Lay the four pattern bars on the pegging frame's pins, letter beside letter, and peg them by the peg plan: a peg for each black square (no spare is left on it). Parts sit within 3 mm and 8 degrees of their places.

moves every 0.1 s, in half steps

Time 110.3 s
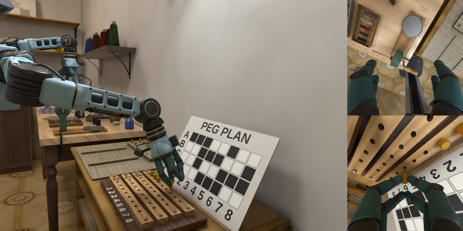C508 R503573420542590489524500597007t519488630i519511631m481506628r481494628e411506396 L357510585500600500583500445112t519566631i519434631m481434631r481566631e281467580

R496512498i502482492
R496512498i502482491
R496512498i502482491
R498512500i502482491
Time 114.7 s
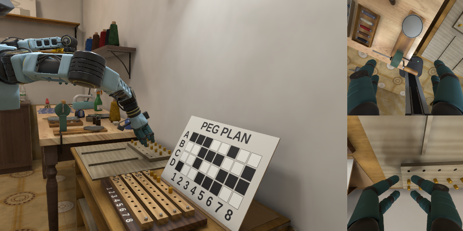C508 R472569511539590521451500587022t519481631i519519631m481519631r481481631e437495428 L357510585500600500583500445112t519566631i519434631m481434631r481566631e281467580

R453498631500468500500
R451498631500468500500
R451496633502468500500
R451498633502470500500
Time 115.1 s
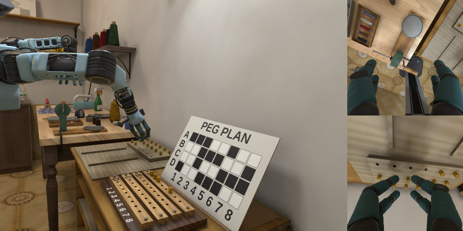C508 R464569533534590527437501577022t519481631i519519631m481519631r481481631e441493446 L357510585500600500583500445112t519566631i519434631m481434631r481566631e281467580

R453500629502470500500
R456508621502472500500e490498612
R460516607502474500500e486502598
R472522577502478500500e488512574
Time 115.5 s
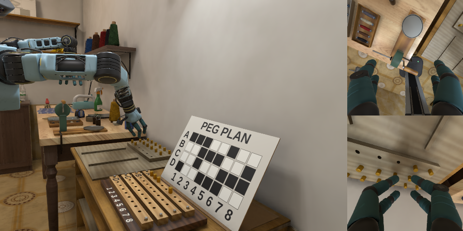C508 R457570554529590532425500566022t519481631i519519631m481519631r481481631e440492464 L356510585500600500583500445112t519566631i519434631m481434631r481566631e281467579

R483528546502484500500e489516548
R492526520
R498522506
R500512500
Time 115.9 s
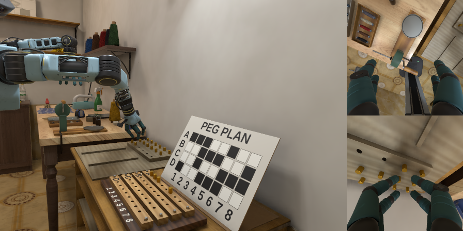C508 R454575560526590535420500560022t519481631i519519631m481519631r481481631e439494470 L356510585500600500583500445112t519566631i519434631m481434631r481566631e281467580

R500508498
hold
R498500498
hold
hold
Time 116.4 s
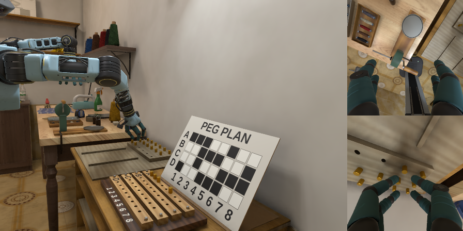C508 R454576560526590535420500560022t519481631i519519631m481519631r481481631e439495470 L356510585500600500583500445112t519566631i519434631m481434631r481566631e281467580

hold
R498510498
R498520498
R498528496
R500528498
